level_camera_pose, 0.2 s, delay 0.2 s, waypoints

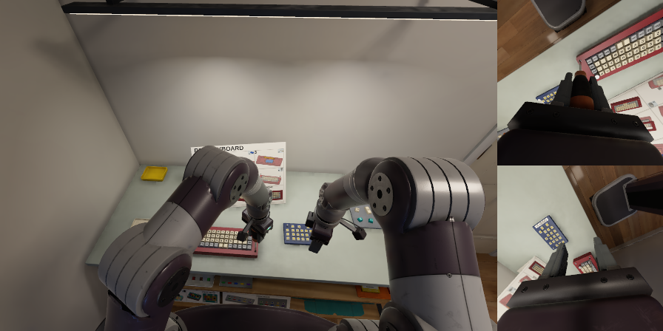R 208 658 323, 0 100 -1, -39 -1 -92, 50. L 27 735 381, -1 100 0, -73 0 69, 31. Base. Head 4 45. Camera 1769, 0 71 70, 100 0 0
R552665331500600499461499408050 L507684345499600500427500569031 B500500500 E500500

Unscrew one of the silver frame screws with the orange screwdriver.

R552665331499600499461499408050 L507684346500600500402500482000
